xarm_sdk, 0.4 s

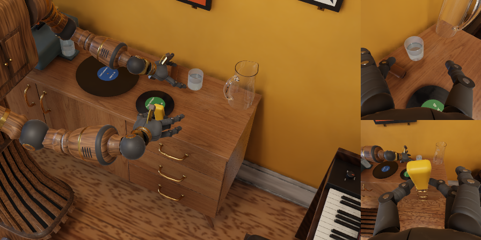R 654 120 394, -10 91 -41, 99 11 1, 28, tips 0 -23 144, 23 78 145, 0 23 146, -23 77 145. L 517 583 128, 55 64 -54, 71 -70 -10, 110, tips 0 65 145, 23 -101 130, 0 -63 147, -23 -101 131. Camera 1124 -813 1609, -25 60 -76, 90 43 5
right.set_servo_cartesian([654.4, 119.5, 393.6, 179.1, -66.1, 97.4])
right.set_gripper_position(187)
right.move_thumb(0.0, -22.5, 144.3)
right.move_index(23.0, 78.0, 145.2)
right.move_middle(0.0, 22.9, 146.3)
right.move_ring(-23.0, 77.0, 144.9)
left.set_servo_cartesian([516.9, 582.7, 127.6, -169.5, -56.9, 36.5])
left.set_gripper_position(741)
left.move_thumb(0.0, 64.6, 145.0)
left.move_index(23.0, -101.3, 130.4)
left.move_middle(0.0, -63.0, 146.5)
left.move_ring(-23.0, -100.7, 130.9)

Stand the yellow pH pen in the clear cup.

right.set_servo_cartesian([654.5, 119.3, 393.8, 179.1, -66.1, 97.5])
right.set_gripper_position(89)
right.move_thumb(0.0, -3.4, 136.8)
right.move_index(23.0, 77.8, 145.3)
right.move_middle(0.0, -5.5, 135.1)
right.move_ring(-23.0, 77.1, 144.8)
left.set_servo_cartesian([510.4, 603.2, 111.2, -173.6, -57.7, 44.9])
left.move_thumb(0.0, 65.3, 145.2)
left.move_index(23.0, -102.2, 129.8)
left.move_middle(0.0, -62.6, 146.4)
left.move_ring(-23.0, -103.6, 128.0)
